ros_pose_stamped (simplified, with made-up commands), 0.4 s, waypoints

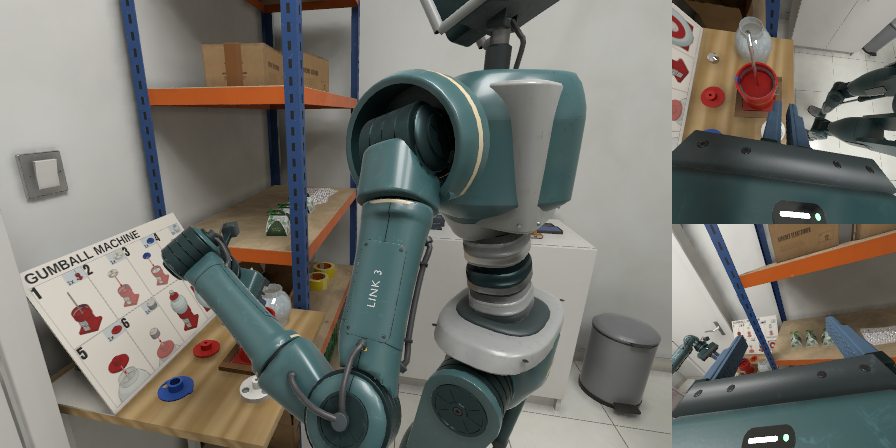R 345 -318 524, 75 66 -7, 66 -75 -1, 110. L 320 286 187, 24 -63 -73, -94 -35 -1, 8. Base. Camera -193 625 526, 64 -71 -30, -74 -67 0
right_pose: {position: {x: 0.3449, y: -0.3182, z: 0.5240}, orientation: {x: -0.686, y: -0.254, z: -0.637, w: 0.242}}
right_gripper: {position: 0.1100}
left_pose: {position: {x: 0.3199, y: 0.2861, z: 0.1869}, orientation: {x: 0.766, y: -0.530, z: 0.301, w: 0.205}}
left_gripper: {position: 0.0083}
base: {forward: 0.0000, left: 0.0000, turn_left: 0.000}

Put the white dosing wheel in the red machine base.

right_pose: {position: {x: 0.3448, y: -0.3181, z: 0.5241}, orientation: {x: -0.686, y: -0.254, z: -0.637, w: 0.242}}
left_pose: {position: {x: 0.3002, y: 0.3266, z: 0.0861}, orientation: {x: 0.802, y: -0.470, z: 0.320, w: 0.181}}
left_gripper: {position: 0.0400}
